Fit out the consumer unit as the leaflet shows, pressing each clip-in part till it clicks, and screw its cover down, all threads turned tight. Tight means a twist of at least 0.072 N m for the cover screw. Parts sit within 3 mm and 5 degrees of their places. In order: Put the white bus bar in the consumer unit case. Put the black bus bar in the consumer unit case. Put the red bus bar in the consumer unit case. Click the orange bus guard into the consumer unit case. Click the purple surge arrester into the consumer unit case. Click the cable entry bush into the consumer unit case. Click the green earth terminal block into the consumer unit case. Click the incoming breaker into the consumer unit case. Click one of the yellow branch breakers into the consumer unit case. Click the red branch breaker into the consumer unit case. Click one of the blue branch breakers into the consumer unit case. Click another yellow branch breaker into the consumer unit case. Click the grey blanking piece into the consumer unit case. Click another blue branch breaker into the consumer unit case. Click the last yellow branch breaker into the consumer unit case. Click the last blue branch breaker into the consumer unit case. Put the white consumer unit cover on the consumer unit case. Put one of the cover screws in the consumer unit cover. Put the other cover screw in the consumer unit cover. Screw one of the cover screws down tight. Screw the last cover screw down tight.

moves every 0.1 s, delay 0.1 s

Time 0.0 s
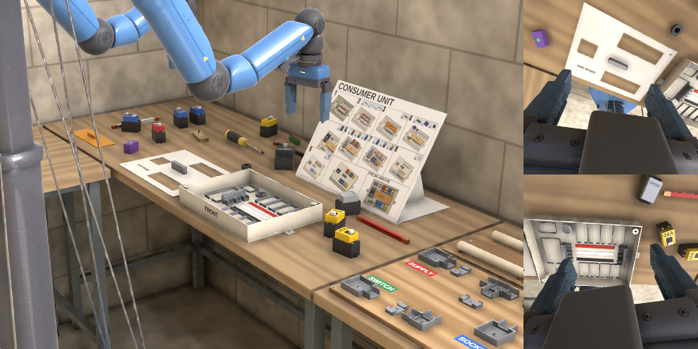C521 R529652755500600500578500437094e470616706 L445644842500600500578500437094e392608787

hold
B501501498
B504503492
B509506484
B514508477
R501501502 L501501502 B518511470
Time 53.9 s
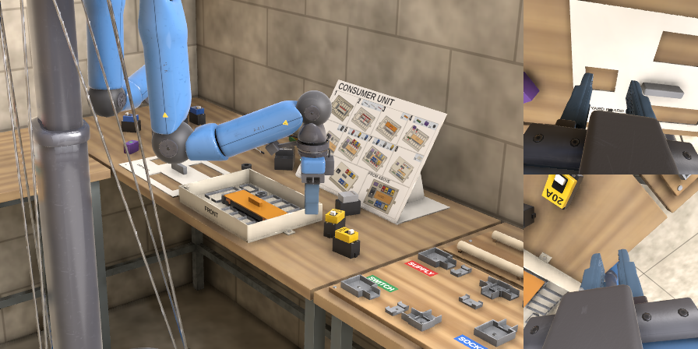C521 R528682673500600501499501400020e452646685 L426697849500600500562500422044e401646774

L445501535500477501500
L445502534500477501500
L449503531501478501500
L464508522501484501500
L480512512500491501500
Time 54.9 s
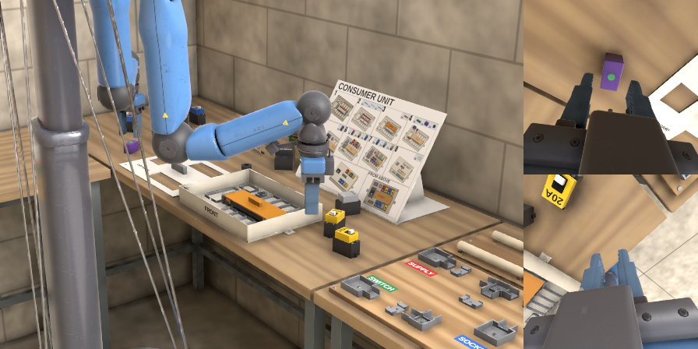C521 R528682673500600500499500400020e452646685 L397701866500600500589500454044e403646787

hold
hold
L499500501
hold
L500500500
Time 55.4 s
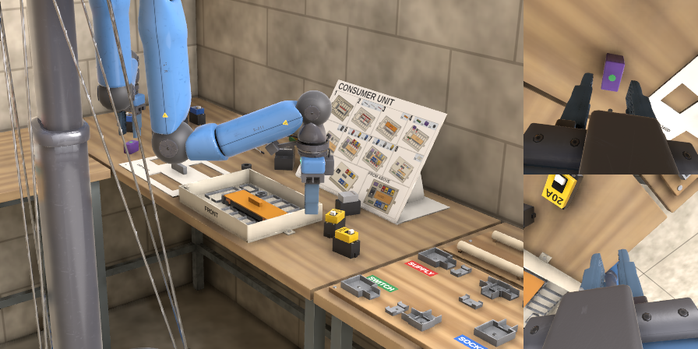C521 R528682673500600500499500400020e452646685 L397701867499600500589500454044e403646787

hold
hold
L501510500
L502520500500500499500
L501521500
L500516500
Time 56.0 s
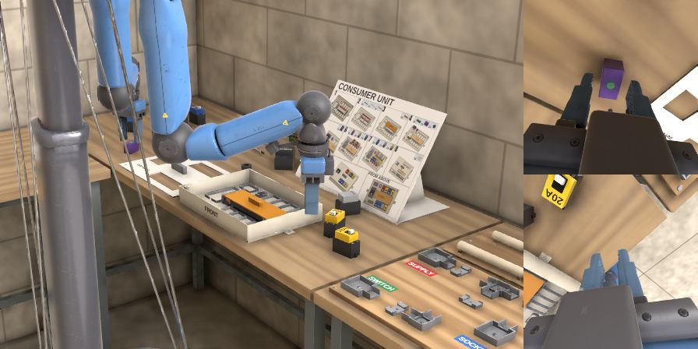C521 R528682673500600500499500400020e452646685 L398708867500600500589500454044e403646787

L500508500
L500502500
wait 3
L500500500500500500460
L500500500500500500460
L500500500500500500460
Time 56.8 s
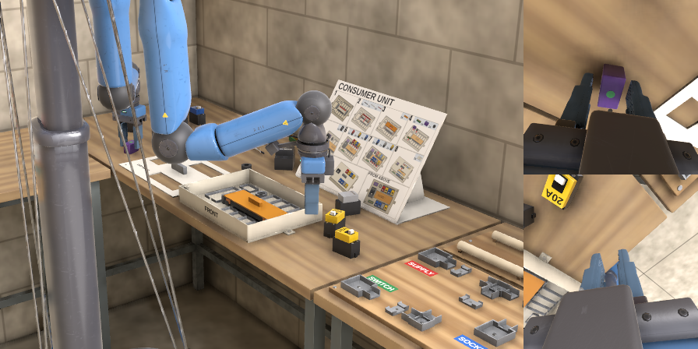C521 R528682673500600500499500400020e452646685 L398710867500600500589500454044e403646787

hold
L500499500500500500467
hold
hold
L500499500
L500496500
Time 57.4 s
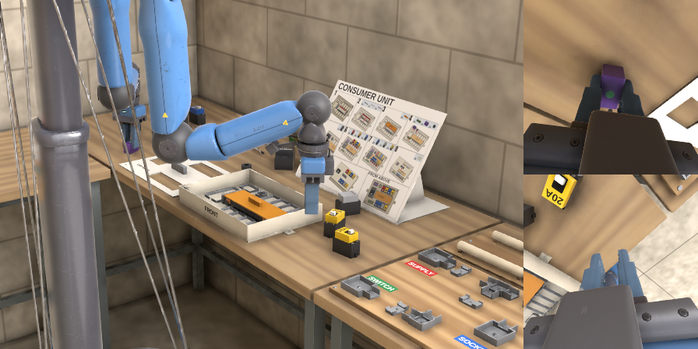C521 R528682673500600500499500400020e452646685 L398710867500600500589500454025e403646787

L500487500
L500477500
L500465500
L500457499
L500463500500500500500
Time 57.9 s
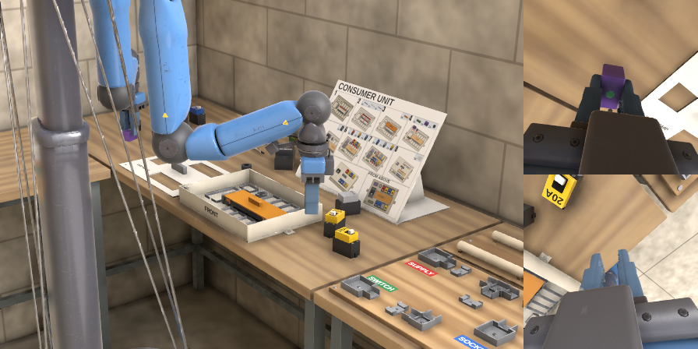C521 R528682673500600500499500400020e452646685 L398695867500600500589500454025e403646787

L500475500
L500488500
hold
hold
hold
hold
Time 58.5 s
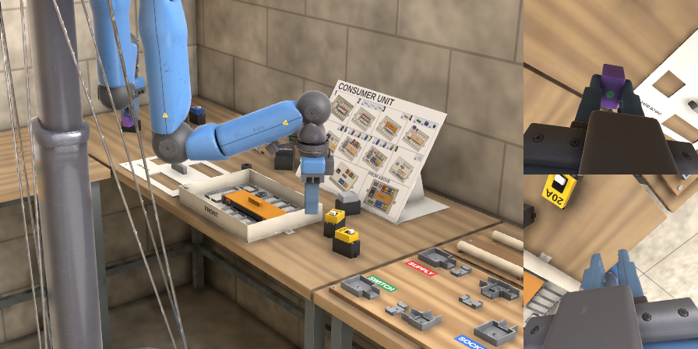C521 R528682673500600500499500400020e452646685 L398688867500600500589500454025e403646789

B504508500
B510521501
B514530501
B513529501
B508518501
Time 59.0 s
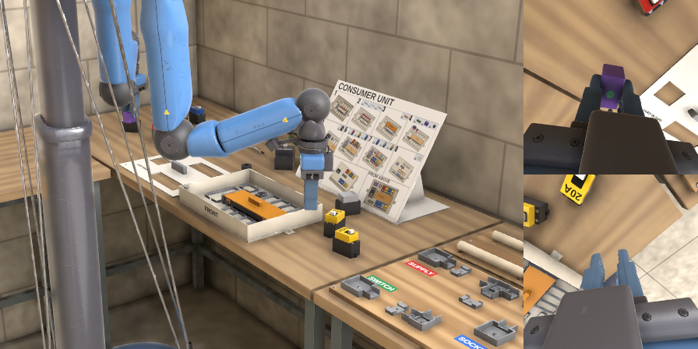C521 R528682686500600501499501400020e452646697 L397688879500600500589500454025e403646801

hold
hold
hold
hold
hold
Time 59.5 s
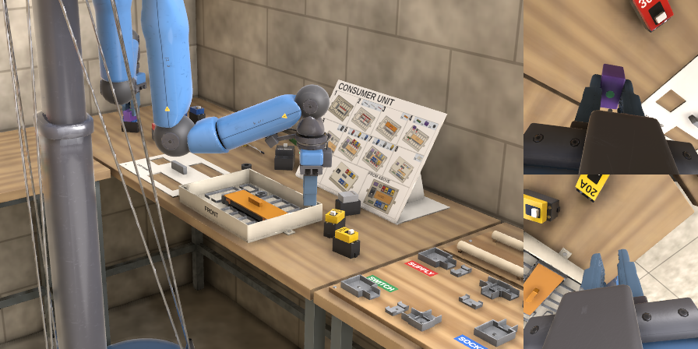C521 R528682685500600501499501400020e452646698 L397687878500600501589500454025e403646801

hold
hold
hold
hold
L502497495501501500500
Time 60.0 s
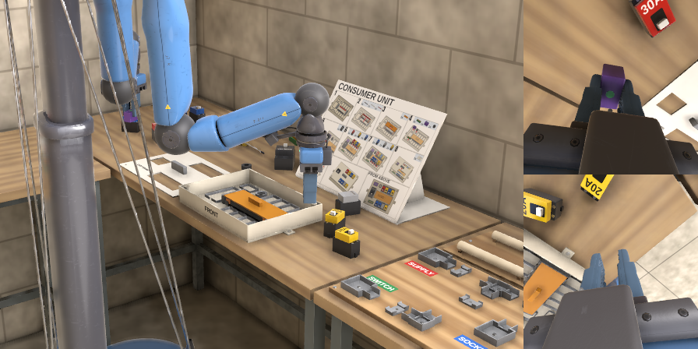C521 R528682688500600500499500400020e452646699 L397689881500600500589500454025e403646802

L512500491500506500500
L525502487500513500500
L538503480500520500500
L548503472499524500500
L552503467500526499500
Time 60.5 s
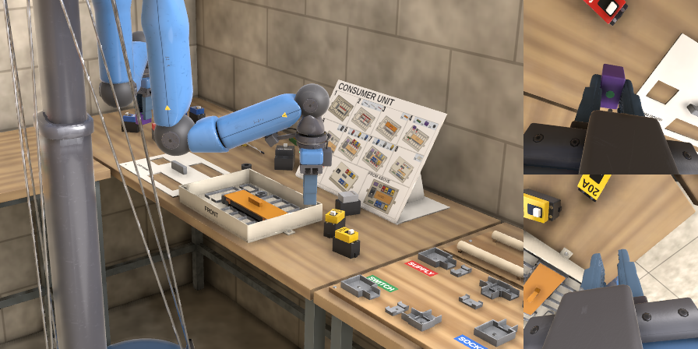C521 R528682687500600500499500400020e452646698 L413690871499600500573500431025e403646793

L553502466500527499500
L553502467500527499500
L553503468499527499500
L552504467499527499500
L550503465499528499500
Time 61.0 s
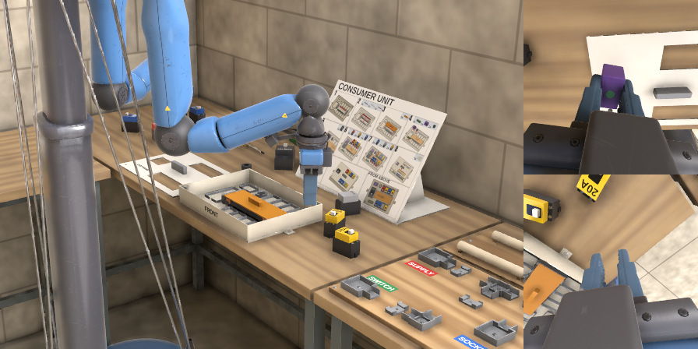C521 R528682687500600500499500400020e452646698 L442691852500600500529500404025e398645787

L548502460499528499500
L545501456500527499500
L540500452500527499500
L536500449499527500500
L533500448499527500500
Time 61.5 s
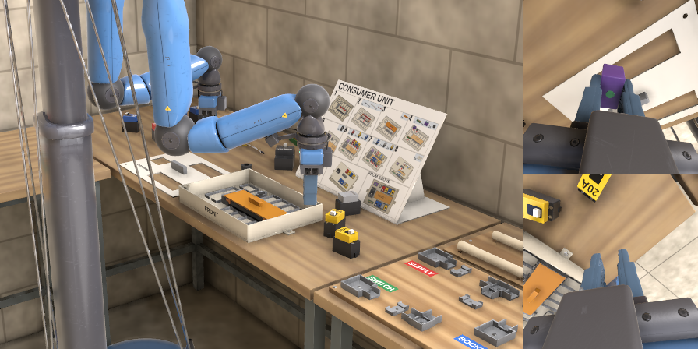C521 R528682687500600500499500400020e452646698 L466692827499600501476500403025e396646791

L531500447499527499500
L531500446499528499500
L532500446499527500500
L531503446499527500500
L529507449499525500500
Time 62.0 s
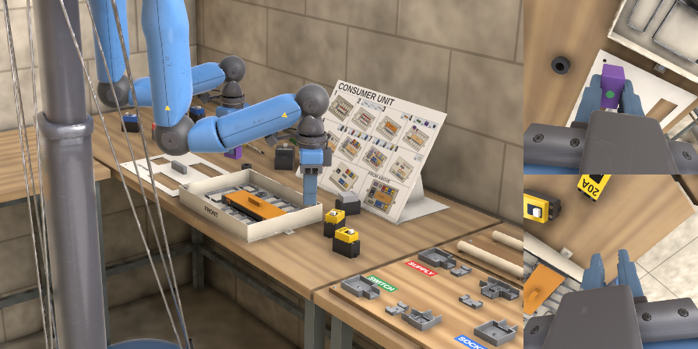C521 R528682687500600500499500400020e452646698 L483693798500600501431500428025e404646795

L524514459499517500500
L517521471499508500500
L509523485
L504521495
L501513500500500499500
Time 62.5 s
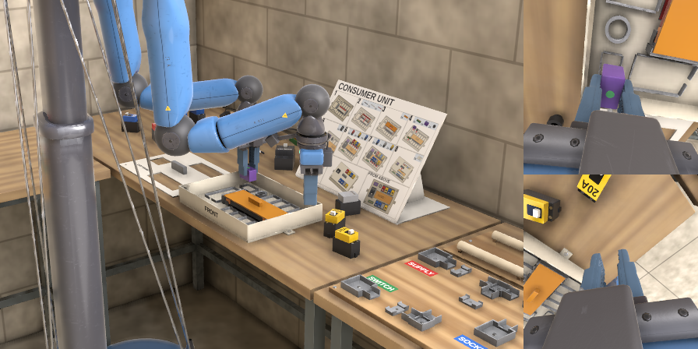C521 R528682687500600500499500400020e452646698 L491704784499600500420499440025e412646794

hold
hold
hold
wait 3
L500499501
hold
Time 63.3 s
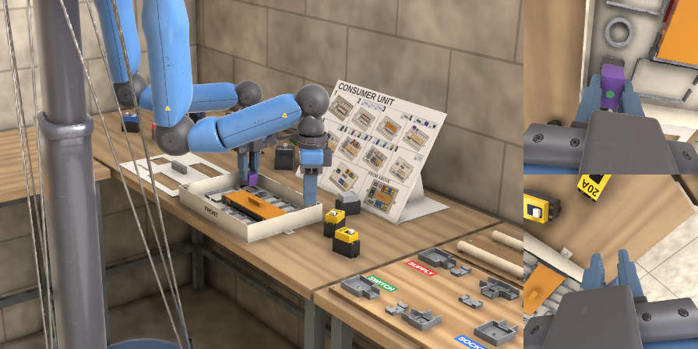C521 R528682687500600500499500400020e452646698 L491705785500600500420500440025e412646794

hold
hold
L501503499
L501506499
L501507499
L500507499
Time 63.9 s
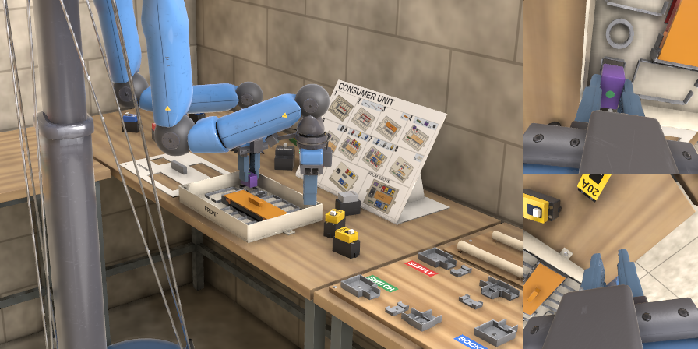C521 R528682687500600500499500400020e452646698 L491706784500600500420500440025e412645794

L500507500
L500508500
L500508500
L500511500
L500514500
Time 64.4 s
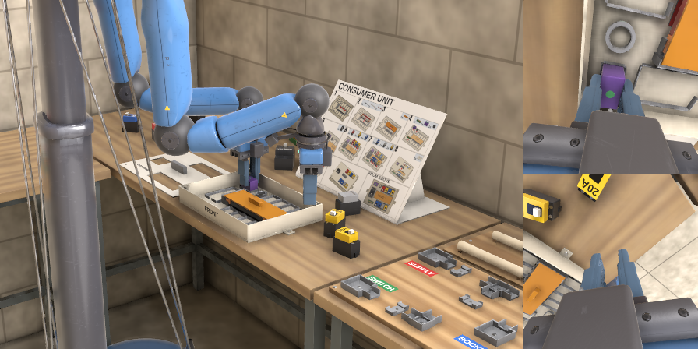C521 R528682687500600501499501400020e452646698 L491709784500600500420500440025e413645794

L500516500
hold
hold
L500511500
L500506500
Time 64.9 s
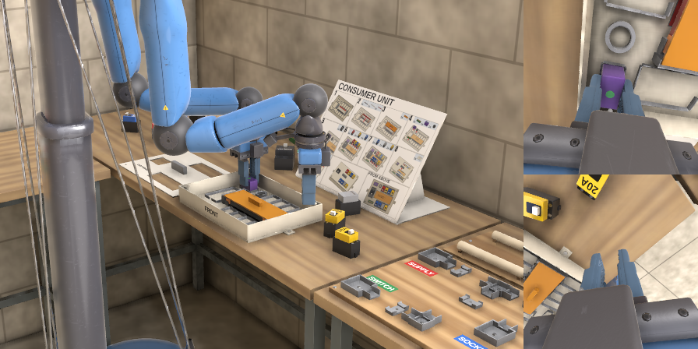C521 R527682687500600501499501400020e452646698 L491709784500600500420500440025e413645794

L500501500
L500497500
hold
hold
hold
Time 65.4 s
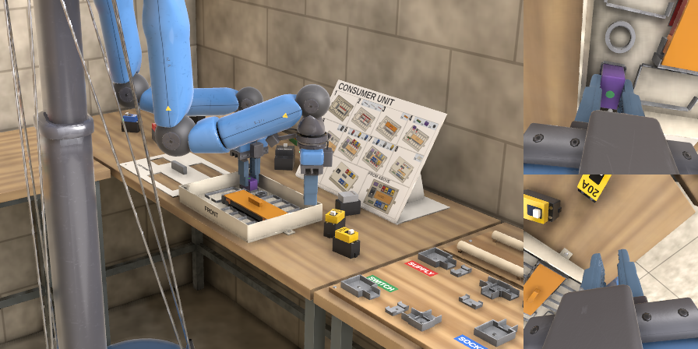C521 R528682687500600500499500400020e452646698 L491709784500600500420500440025e412646794

hold
R500500500500500500526 L500497500500500500510
L500497500500500500508
hold
L499498500
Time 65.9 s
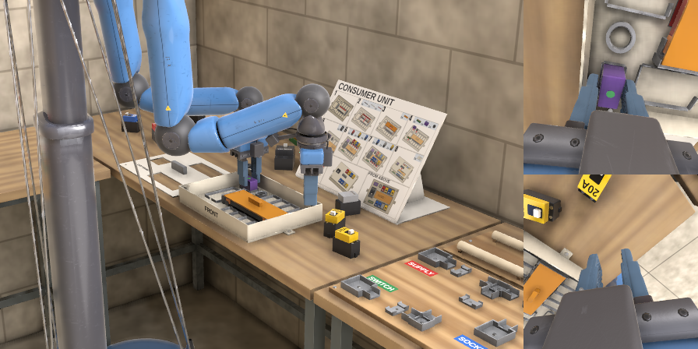C521 R528682687500600500499500400042e452646698 L492708784500600500420500440035e412645794

hold
hold
R499501502500499500500 L500498500
R496502513500496500500 L499488502
R492503527500492500500 L496477506500497500500
R488505542500488500500 L488474517500482500500
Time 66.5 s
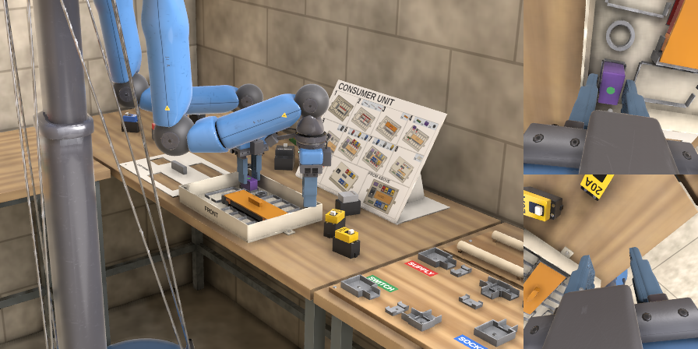C521 R527683691500600500504500400046e450646699 L491704785500600500420500440033e411646794

R485506552500485500500 L481476529500466500500
R483507557500483500500 L477482535500457500500
R483508558501483500500 L476488537500455500500
R484508558501483500500 L476492538500455500500
R484508558501483500500 L476493538500454501500
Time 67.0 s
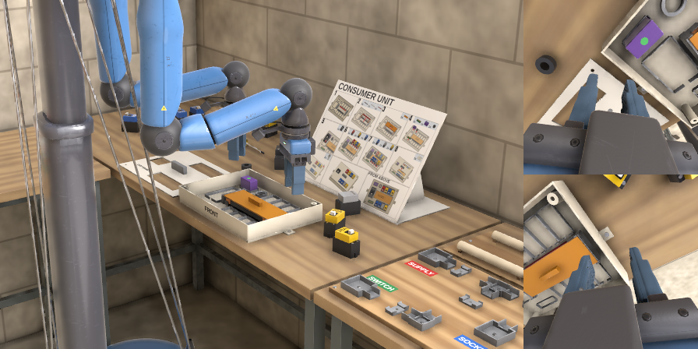C521 R518686721500600499533500406046e445646696 L480694802501600500478500403033e400646795

R484508558501483500500 L477493537500455501500
R484508559501482500500 L476493538500455500500
R484508559501483501500 L476493538501455500500
R484507559501483501500 L476493538501454501500
R484507558501483500500 L476493538500455501500
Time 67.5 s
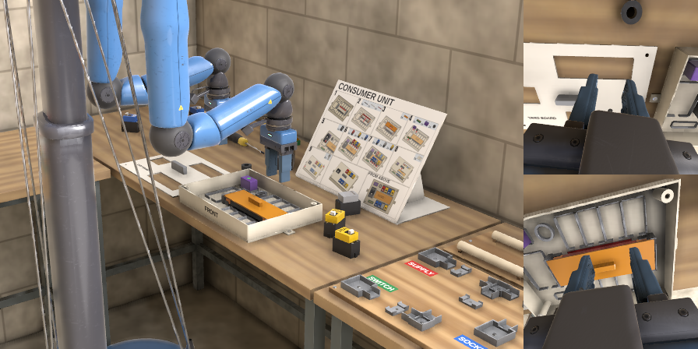C521 R509691753500600499562500421046e453646700 L467690823501600500561499421033e394645791

R484508559501483500500 L476493538500455500500
R484508559501482501500 L476494539501455500500
R485507559501482501500 L476493539501455501500
R484507559501483500500 L476493539500455501500
R484507559501483500500 L476493538500455500500
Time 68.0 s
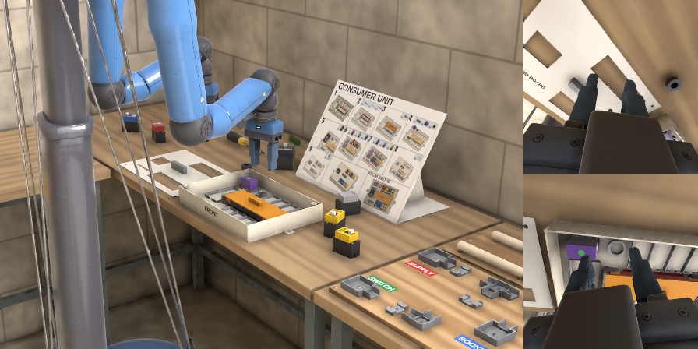C521 R500696785500600499584500446046e461643718 L453686844501600500600499496033e398646790

R484507559501483500500 L476493537501456501500
R485507559501483500500 L478493535501459501500
R485508557501483501500 L483495528500468500500
R486508552501484501500 L489497519500479500500
R491510537501488500500 L495498509501489501500
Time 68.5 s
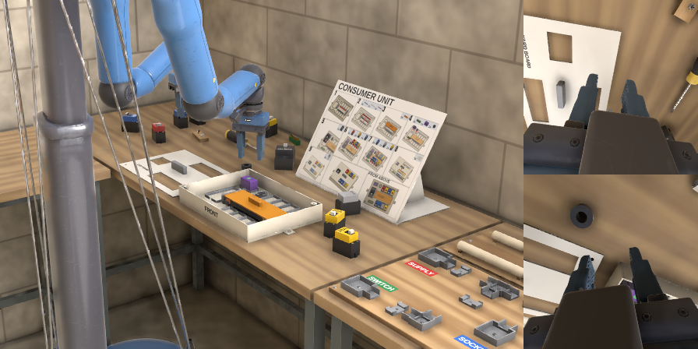C521 R490701816499600499597500476046e466633743 L441682862501600499577500564033e403646796

R495511520501493500500
R498507507
hold
R501500500
hold
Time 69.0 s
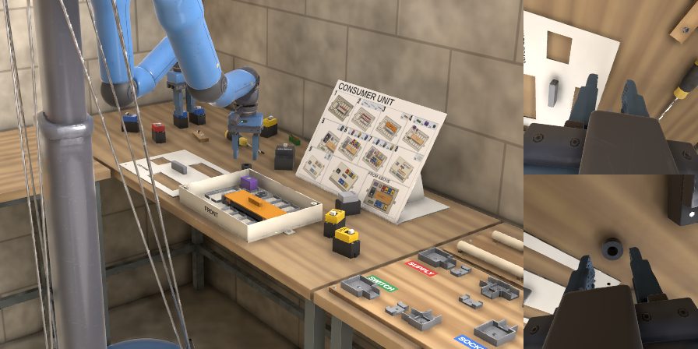C521 R488704824499600500599501485046e466629749 L441682863500600500573500568033e404646796

hold
hold
hold
R500499501
R500499502
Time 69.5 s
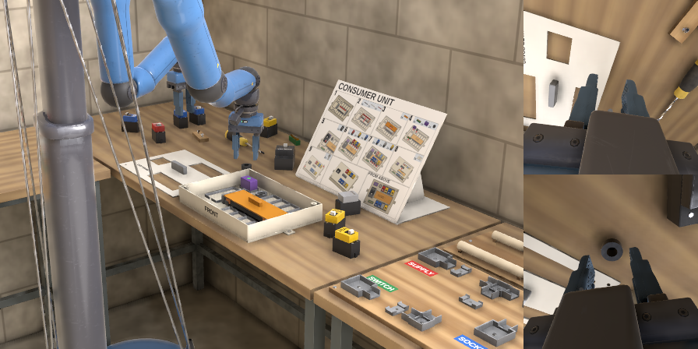C521 R488704824499600500599501485046e466629749 L441682863500600500573500568033e404646796

hold
hold
R500500500
hold
R501504499
R501512499
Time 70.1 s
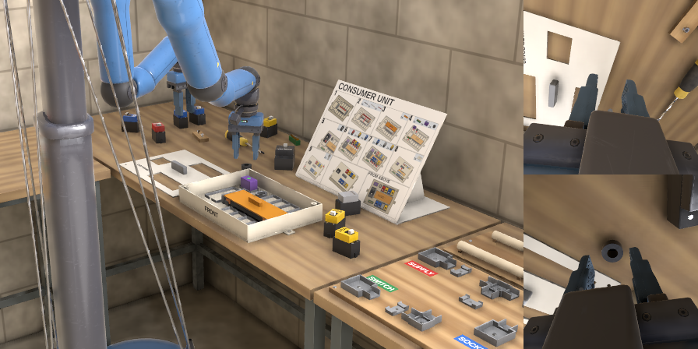C521 R488705825499600500599501485046e467629750 L441682863500600500573500568033e404646796

R501517499
R501516499
R500511499
R500505500
hold
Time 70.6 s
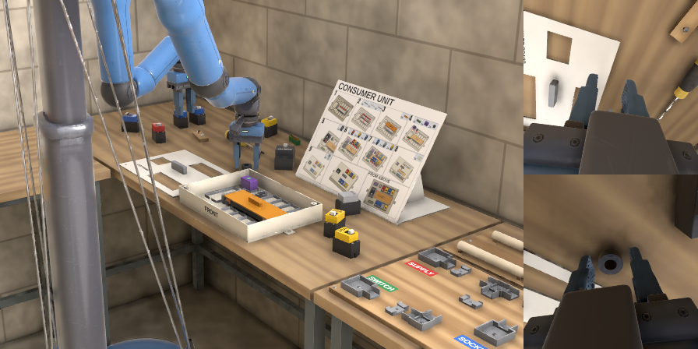C521 R489712824499600500599501485046e467627752 L441682863500600500573500568033e404646796

hold
R499499500500500499460
R499500500500500499460
R500500500500500500460
hold
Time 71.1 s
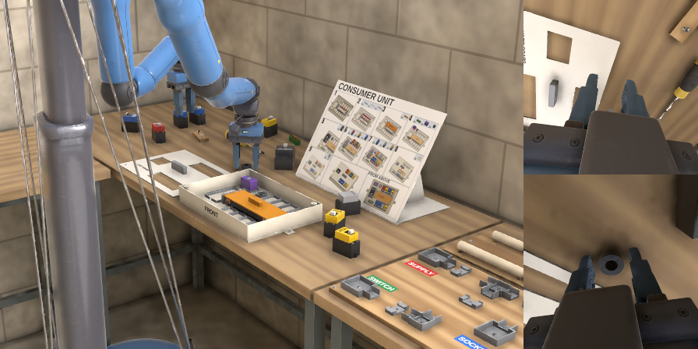C521 R489712824500600500599500485031e467627752 L441682863500600500573500568033e404646796

R500499500500500500469
hold
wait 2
R500497500
R500488500
R500478499
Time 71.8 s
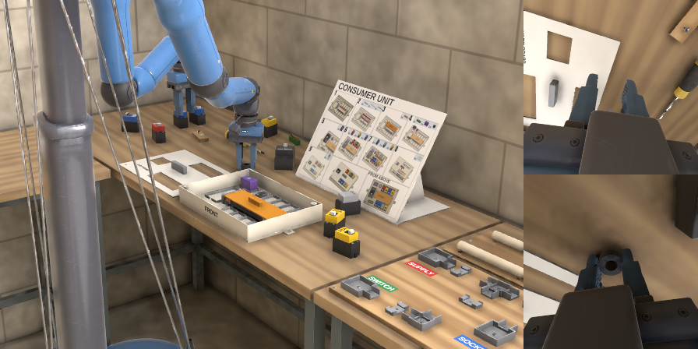C521 R489711824500600500599500485028e467628751 L441682863500600500573500568033e404646796

R500466499
R500458499
R500462500
R500474500
R500487500
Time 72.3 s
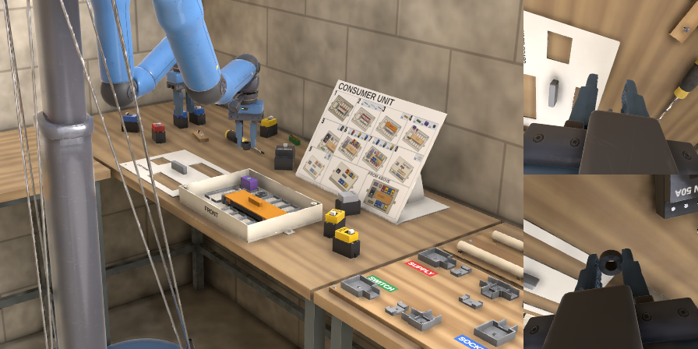C521 R489692824500600501599500485028e466630747 L441682863500600500573500568033e404646796

hold
hold
B500501500
R500499500 B500503492
L499500500 B498506477
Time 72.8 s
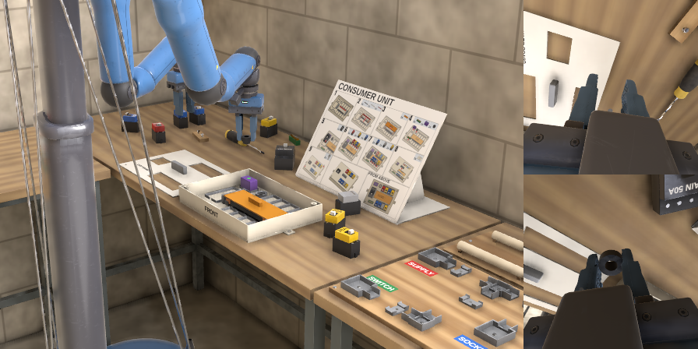C521 R489690824500600500599500484028e466630748 L442682863500600500574500568033e404646796

B497509461
B496512448
B496515439
B495516436
B495515438
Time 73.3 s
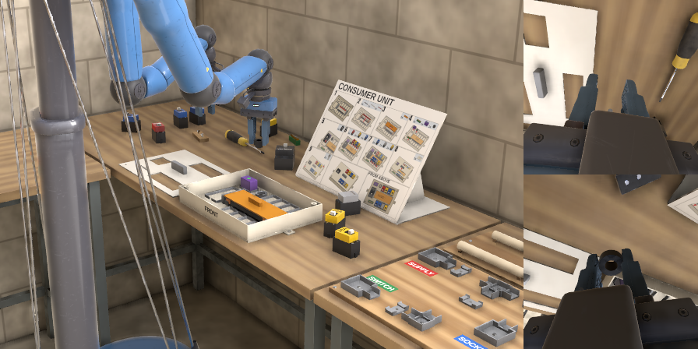C521 R500690812500600500593500464028e462630742 L461682860500600501586500551033e411646802

B496513445
B497510456
B498507470
B499503487
hold
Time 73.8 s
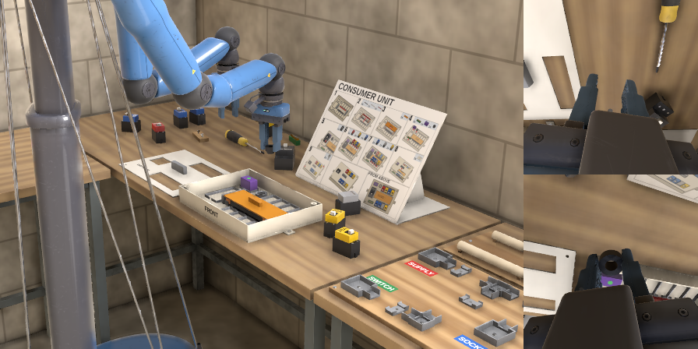C521 R506690802500600500587500451028e458630738 L475682855500600500592500538033e416646805

hold
R496502484500507500500 B500500499
R492505467500515500500
R488509452500521500500
R487513445500525500500
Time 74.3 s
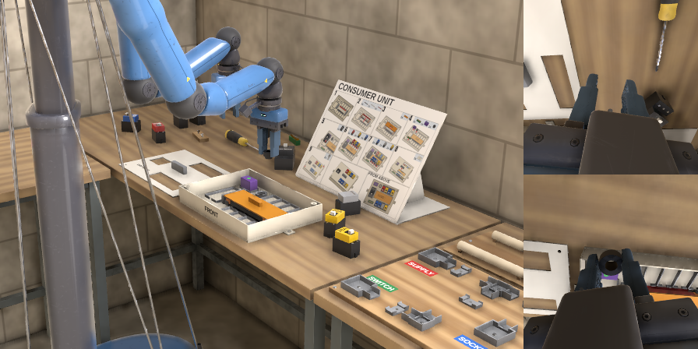C521 R503692789500600500576500435028e452637727 L475682855500600500592500538033e417646804

R488520452500521500500
R492526467499513500500
R496527483499506500500
R499525495
R500515499
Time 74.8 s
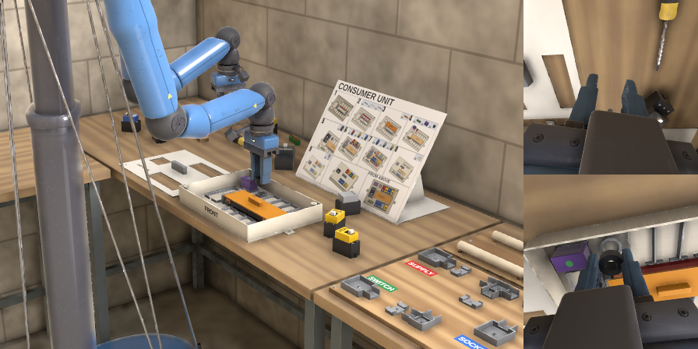C521 R500706773500600500559500419028e445642715 L475682855500600500592500538033e416646804

R500504500
hold
hold
hold
R500502500
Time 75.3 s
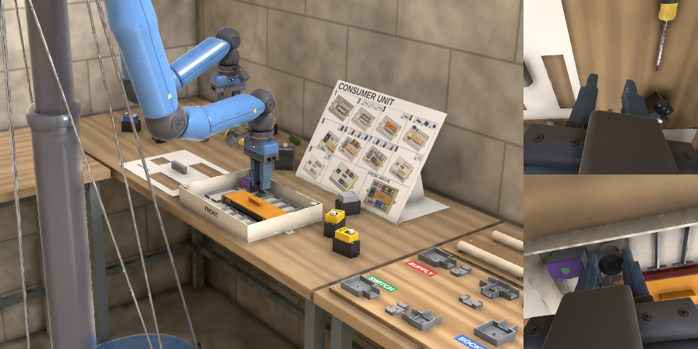C521 R500707773500600500559500420028e445642715 L475682855500600500592500538033e416646805

R501505501
R501507501
R500507500
R500507499
R500508499
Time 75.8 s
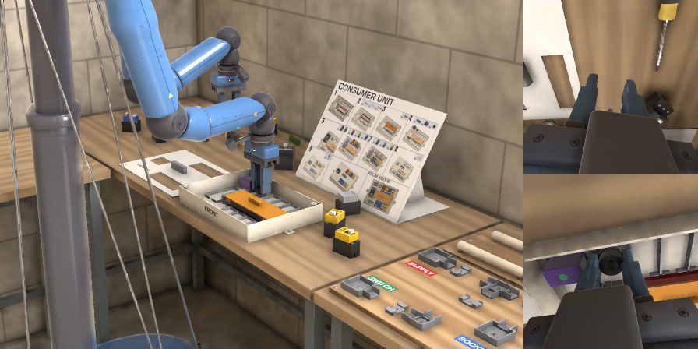C521 R500710773500600500559500420028e445642715 L475682855500600500592500538033e416646805

R500508500
R499512500
R499515500
R500517499
R500517499
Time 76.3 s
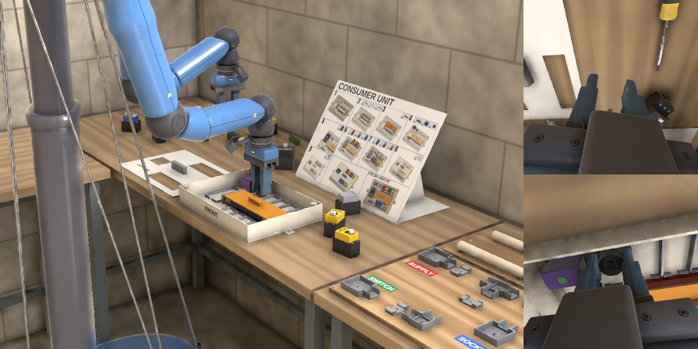C521 R500711773501600500559500419029e446642716 L474682854500600501592499538033e416646804

R500515499
R499510499
R499505499
R499500499
R499496499
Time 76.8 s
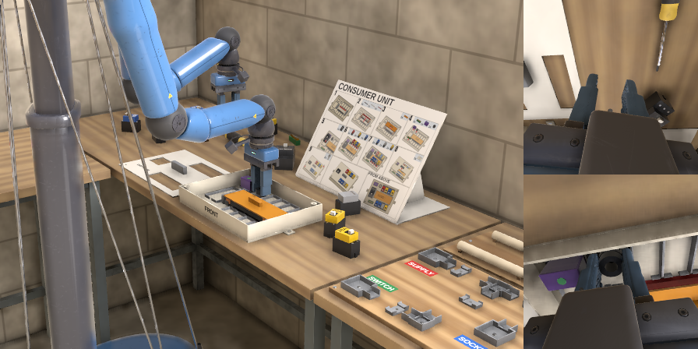C521 R500711773501600500559500419028e445642715 L475682855500600500592500539033e416646805

hold
hold
hold
hold
R500495500500500501510 L499500499500500500509
